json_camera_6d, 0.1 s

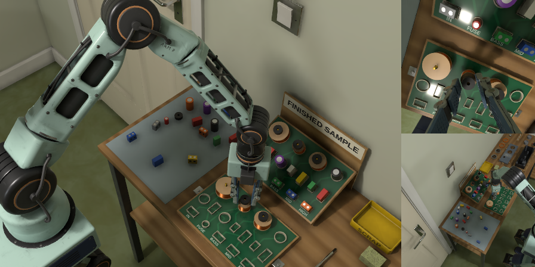R 114 162 1244, 1 64 77, 99 11 -10, 33. Base. Camera 1131, -1 -63 -77
{"arm": {"position": [0.114, 0.162, 1.244], "rotation": [0.151, -0.763, 0.628, 0.988, 0.110, -0.104], "gripper": 0.033}, "base": [0.000, 0.000, 0.000]}

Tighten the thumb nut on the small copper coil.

{"arm": {"position": [0.114, 0.162, 1.244], "rotation": [-0.356, -0.723, 0.593, 0.935, -0.282, 0.217], "gripper": 0.033}, "base": [0.000, 0.000, 0.000]}
